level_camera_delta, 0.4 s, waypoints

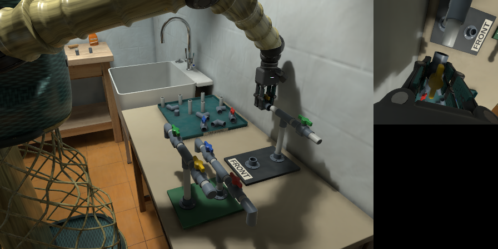R 306 452 994, 0 100 1, -94 0 -34, 33. Base. Camera 653, -1 48 88, 100 2 0

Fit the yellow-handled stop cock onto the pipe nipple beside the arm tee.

R500494494501499500467 B500500500
